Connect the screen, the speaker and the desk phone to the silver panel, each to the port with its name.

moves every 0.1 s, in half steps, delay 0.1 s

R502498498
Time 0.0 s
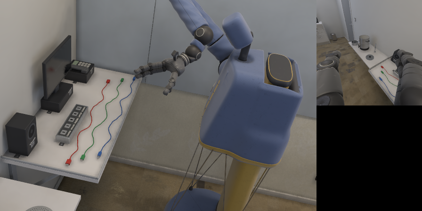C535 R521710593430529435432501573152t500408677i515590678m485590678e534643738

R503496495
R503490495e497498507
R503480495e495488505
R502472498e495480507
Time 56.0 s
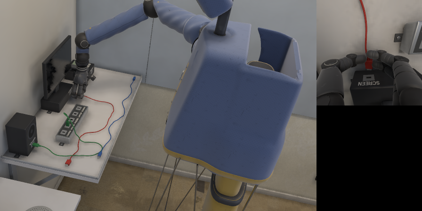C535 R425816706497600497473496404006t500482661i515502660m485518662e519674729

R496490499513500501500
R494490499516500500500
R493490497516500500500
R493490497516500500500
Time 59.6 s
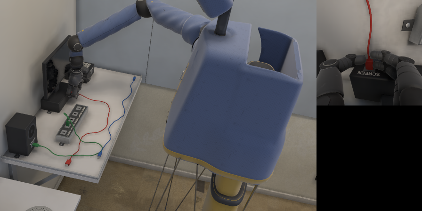C535 R418815709496599516473515405022t500476659i515519659m485523660e509673723

Rt500494500i500508501m500504501
R503492497t500499499m500501500
R509474496
R515454495t500502500
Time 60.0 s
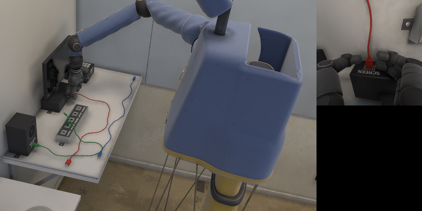C535 R418814709497599516473515405033t500471659i515526660m485527660e509673723

R521440493500502502500t500501500e522470516
R529436492503506505500e533470521
R543440491505510513500e559472534
R557450491509516521500
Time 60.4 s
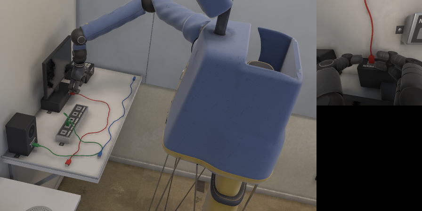C535 R423802708494598518470515406032t500472659i515526660m485527660e515666727

R569460507510524525500
R575466524508528525500
R578478548504532520500
R580484566501534516500e608502536
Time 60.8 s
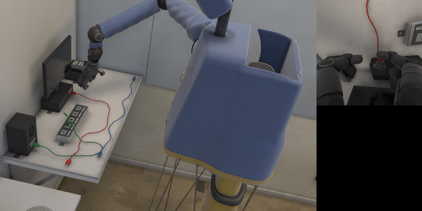C535 R439794713480594527449514415032t500472659i515526660m485527660e540664738

R580490575499534515500e606496528
R580492575499534513500
R578494577496534511500
R578496577496534509500
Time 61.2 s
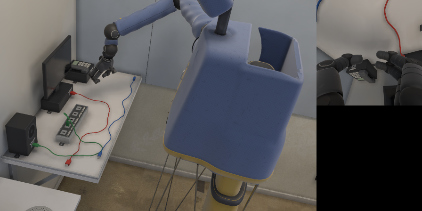C535 R453793727478593531430507429032t500472659i515526660m485527660e557663742

R579500579493536506500
R576502577491538504500
R572504576490538502500
R569506571488536501500e556496502
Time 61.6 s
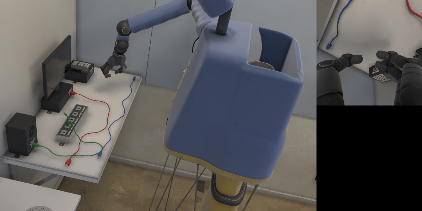C535 R470794745483594530413500450032t500472659i515526660m485527660e577664745

R566510567485534499500
R564510568485534497500
R563512564485536495500
R561512562483536496500
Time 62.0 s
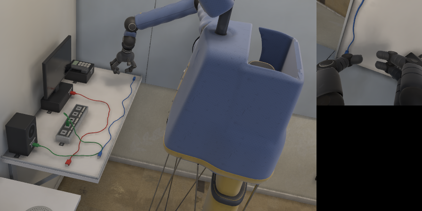C535 R484797759491597523404497474032t500472659i515526660m485527660e588664745

R561514562483534496500
R561516562483532496500
R558520559483532498500
R553526554485530497500
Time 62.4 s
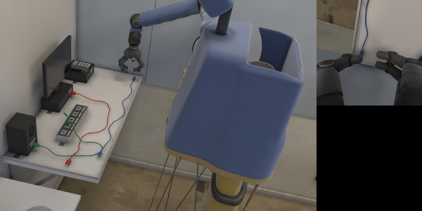C535 R497801773498599511400498499032t500472659i515526660m485527660e593665745

R537532537489520496500
R518532518496510499500
R507522505500504500500
R504508499
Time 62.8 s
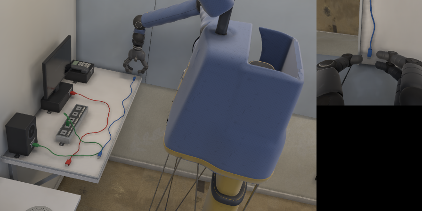C535 R503808780500600505401500512032t500472659i515526660m485527660e592667745

hold
R503496495500500500500
Re488494501
hold
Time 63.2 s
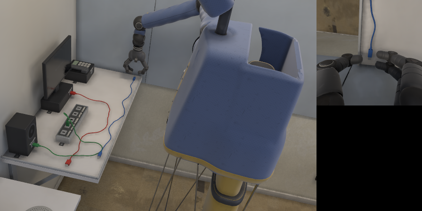C535 R503809779500600504401500512032t500472659i515526660m485527660e592666745

hold
hold
R493522495500506500500
R488548492500510500500
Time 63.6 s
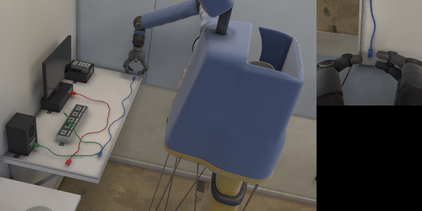C535 R503811779500600504401500514032t500472659i515526660m485527660e590666745

R488556492500508498500
R492544493500504500500
R489526494500498502500
R485508497500492502500
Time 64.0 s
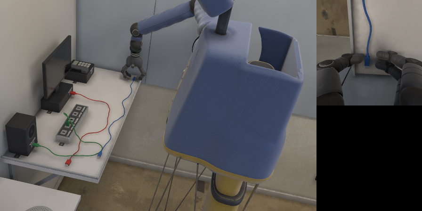C535 R500821779501600504402501518032t500472659i515526660m485527660e583669745

R481500496502488500500
R478502495502488500500
R478506495500488500500
R481506496500490500500
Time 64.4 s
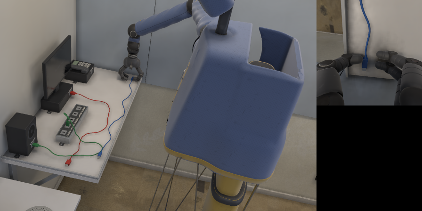C535 R496822778501600504400501509032t500472659i515526660m485527660e578671744

R487504497
hold
R502500498
hold
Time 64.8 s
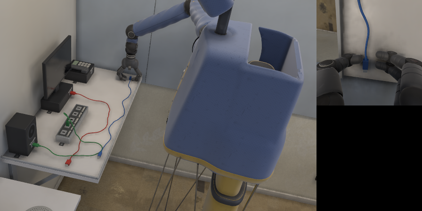C535 R494823778501600504400501506031t500472658i515525659m485527660e576671744

hold
R506498499t500504500i500497501m500495500
R510498500500498500500
R510498500t500504500i500496501
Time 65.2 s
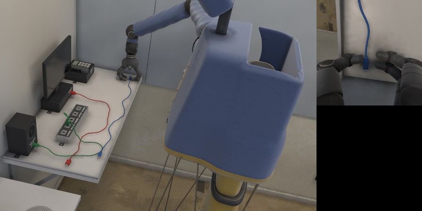C535 R494823778501600504400501506028t500474659i515524659m485525660e576671744

Rt500503500i500496501m500495500
Rt500503500i500496501m500495500
Rt500503500i500496501
Rt500503500i500496501m500495500
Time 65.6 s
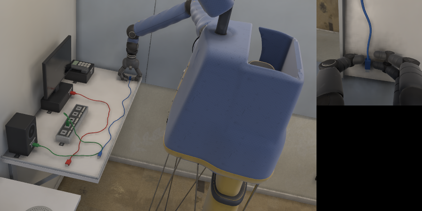C535 R495823778501600504400501505017t500478659i515518659m485518660e577671744

Rt500504500i500496501m500495500
Rt500504500i500496501m500495500
Rt500499500i500496501m500500501
Ri500496501m500501500
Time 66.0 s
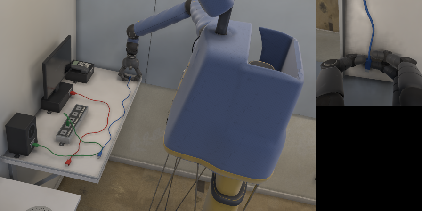C535 R495823778501600504400501505011t500481659i515514660m485515660e577671744

Ri500496501
R503500497i500496500
Ri500496501
Rt500509497i500495498m500493497
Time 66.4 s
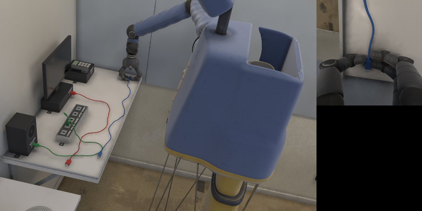C535 R495823778501600504400500505011t500479658i515509659m485516660e577671744

Rt500517491i500490494m500486493
Rt500523486i500485490m500481489
Rt500521487
Rm500481490
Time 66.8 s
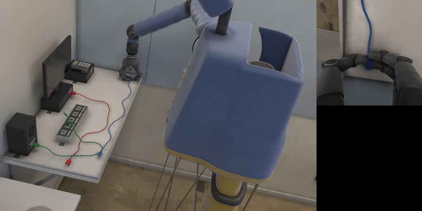C535 R495823778501600504400501505004t500484657i515507658m485514659e577671744

hold
Rt500521487i500486492
hold
hold
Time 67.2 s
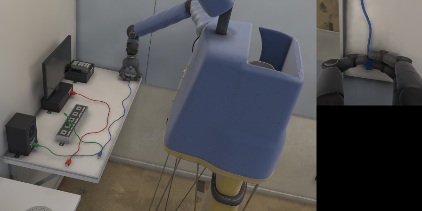C535 R495823778501600504400501505004t500484658i515507658m485515660e577671744

hold
Ri500485491m500480490
hold
R500492498
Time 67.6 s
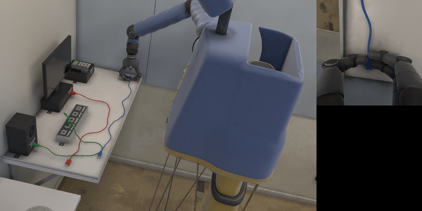C535 R495823778501600504400501505004t500484658i515506658m485515660e577671744

R502488498
R502478498t500520487
R502470498t500517489i500488493m500483491
R502460498t500516490i500490494m500484492
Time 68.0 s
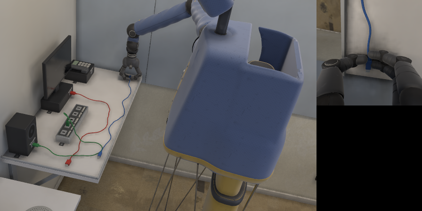C535 R495820778501600504400500505003t500484658i515506658m485514660e579670745

R502458498
R502470498
R499486496
hold
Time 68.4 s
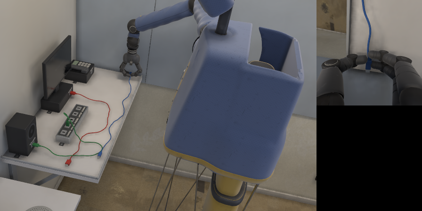C535 R495814779501600504400500505004t500484658i515506659m485514661e581669745

hold
hold
R502492498
R499474496504494501500e502488500
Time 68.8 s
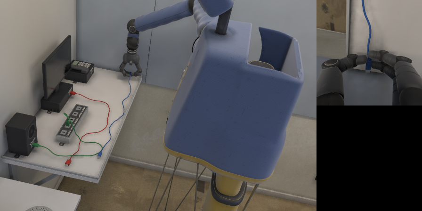C535 R495814778501600504400501505004t500484658i515506659m485514661e581669745

R495452497509486504500
R487428497513478505500
R483412496515472503500
R474404495515468503500t500517490i500489494
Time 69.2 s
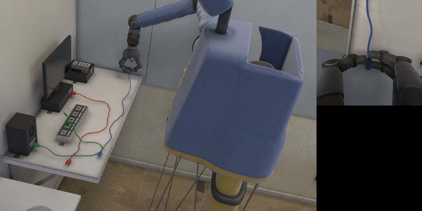C535 R493803778497599511400498493004t500484658i515506659m485514661e587665745

R471404498515466503500t500519488i500487492m500482490
R465410498515466503500t500521486i500485491m500480489
R461414498515466503500t500522485m500479488
R456418497515464503500
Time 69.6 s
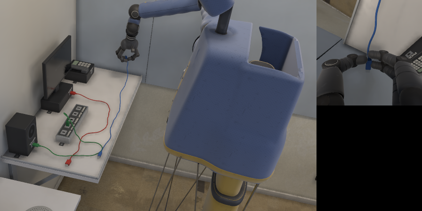C535 R486784779491597521405498468003t500484658i515506659m485514660e593662745

R452420496515464501500
R446424496514466499500t500519488i500487492m500481490
R442428498512466499500t500516490i500490494m500484492
R440434497512466499500
